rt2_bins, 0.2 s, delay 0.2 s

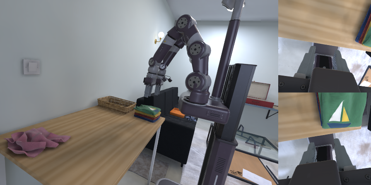R 366 -108 260, 3 0 -100, 1 -100 0, 40. L 374 105 274, 7 -2 -100, 0 -100 2, 40. Base. Camera 85 970 463, 37 -91 -19, -90 -40 14

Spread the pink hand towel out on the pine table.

0 129 128 128 128 128 128 146 129 128 128 128 128 128 147 129 141 128
